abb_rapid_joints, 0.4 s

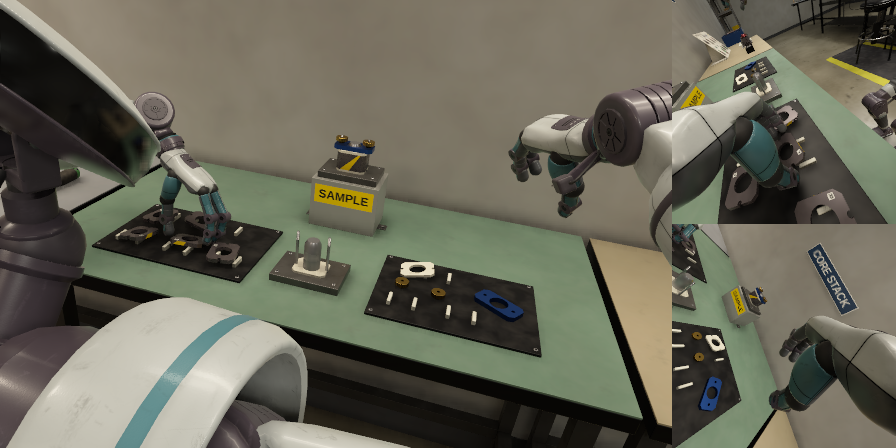R joints -10 96 70 116 88 -49 -14, 717 -421 1143, 55 -14 -82, 66 68 32, 68, tips 21 14 153, 34 102 155, 9 102 155. L joints 119 55 -78 92 124 -80 -50, 708 229 898, -22 -5 -97, -3 100 -4, 75, tips 21 -11 153, 30 -106 154, 6 -106 155. Torso joints 287. Base. Camera -98 -341 1412, 86 27 -44, 34 -94 9
T_ROB_R: MoveAbsJ [-10.4,96.0,70.4,115.9,87.7,-49.0,-13.6], vmax, fine, tool0;
T_ROB_R: g_MoveTo 68.0;
T_ROB_R: Set_thumb [21.2,13.6,153.2];
T_ROB_R: Set_index [33.8,101.8,154.6];
T_ROB_R: Set_middle [9.4,102.2,154.7];
T_ROB_L: MoveAbsJ [118.7,55.2,-78.4,91.8,124.3,-80.3,-49.8], vmax, fine, tool0;
T_ROB_L: g_MoveTo 74.7;
T_ROB_L: Set_thumb [21.3,-10.8,153.2];
T_ROB_L: Set_index [29.7,-105.7,154.1];
T_ROB_L: Set_middle [6.0,-106.1,154.5];
Set_torso [286.6];
Set_base [0.0,0.0,0.0];

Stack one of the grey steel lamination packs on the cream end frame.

T_ROB_R: g_MoveTo 68.5;
T_ROB_R: Set_thumb [21.1,13.8,153.2];
T_ROB_R: Set_index [33.8,102.0,154.6];
T_ROB_R: Set_middle [9.4,102.4,154.7];
T_ROB_L: MoveAbsJ [117.9,55.2,-78.5,91.9,123.7,-79.8,-50.0], vmax, fine, tool0;
T_ROB_L: g_MoveTo 76.1;
T_ROB_L: Set_thumb [21.5,-9.4,153.2];
T_ROB_L: Set_index [29.7,-106.1,153.9];
Set_base [0.0,0.1,0.0];
